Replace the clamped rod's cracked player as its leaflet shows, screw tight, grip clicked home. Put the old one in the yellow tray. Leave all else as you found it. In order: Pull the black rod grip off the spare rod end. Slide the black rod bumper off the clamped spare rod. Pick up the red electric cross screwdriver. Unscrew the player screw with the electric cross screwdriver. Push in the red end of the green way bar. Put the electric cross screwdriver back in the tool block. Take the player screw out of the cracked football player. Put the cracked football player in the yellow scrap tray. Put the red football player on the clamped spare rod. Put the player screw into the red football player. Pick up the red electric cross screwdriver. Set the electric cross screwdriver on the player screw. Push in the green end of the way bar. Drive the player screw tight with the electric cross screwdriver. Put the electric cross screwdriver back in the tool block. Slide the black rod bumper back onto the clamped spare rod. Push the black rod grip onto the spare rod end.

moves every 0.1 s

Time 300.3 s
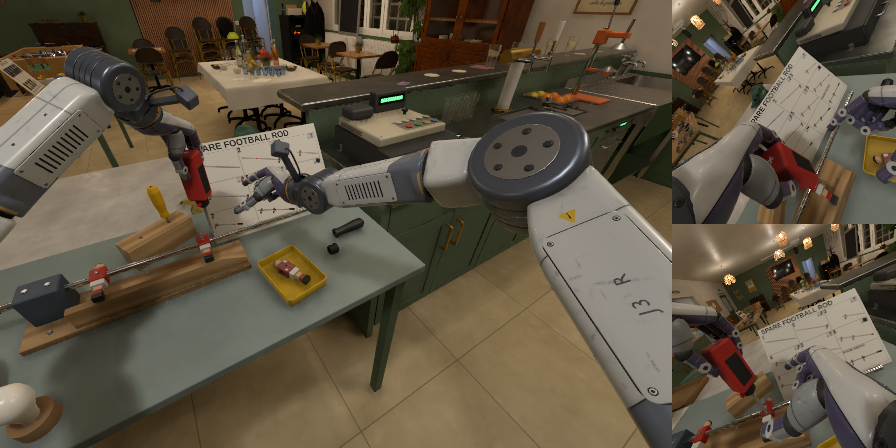C538 R448584387412547497492492599058t515497624i515596626m506543574r490540566l479539560e549532316 L422569389499600500498500400035t514478624i521428626m504427625r488434622l473412610e388556298 E502538

R486497501494510511500e479495496 L504499499500503500500
R481502501496507508500e480505498
R477504501497504505500e480512500
R479506501e483514500
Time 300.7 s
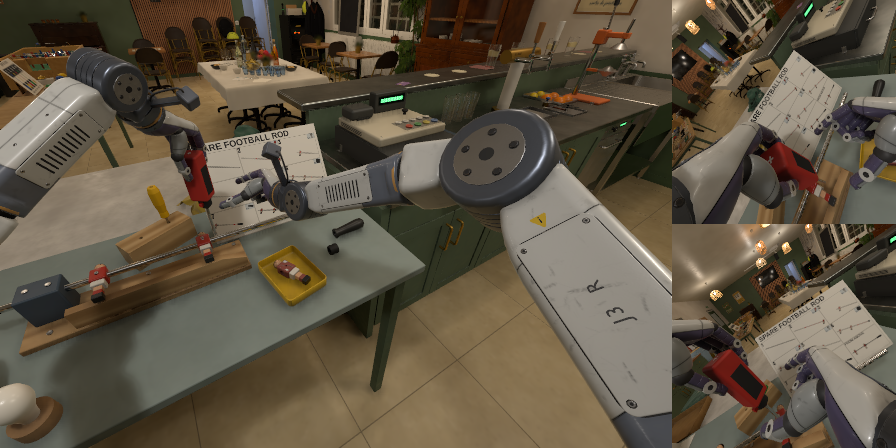C538 R441583388406535505505499600058t515497624i515596626m506543574r490540566l479539560e542532315 L424569389499600500494500400035t514478624i521428626m504427625r488434622l473412610e388556298 E502538

R484505500e487511500
R491502500e493507500
hold
hold
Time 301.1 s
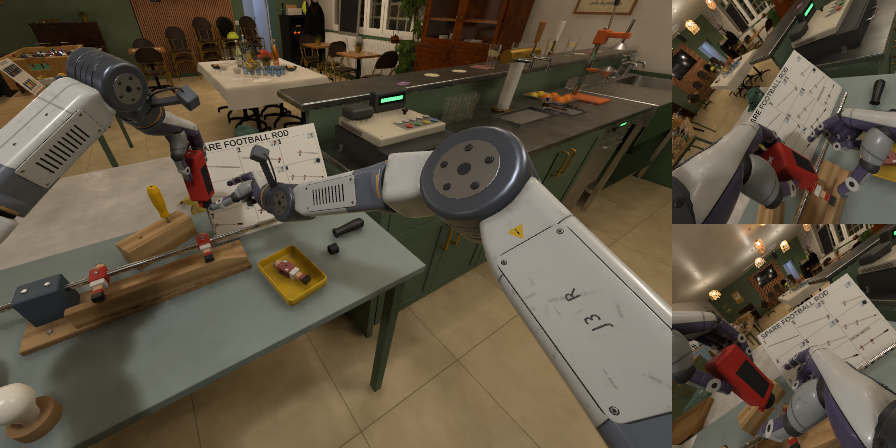C538 R437584388406534505505500600058t515497624i515596626m506543574r490540566l479539560e539536315 L424569389499600500494500400035t514478624i521428626m504427625r488434622l473412610e388556298 E502538

hold
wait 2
R493503499
R486507499e490514501
R477512498500500501500e483522500
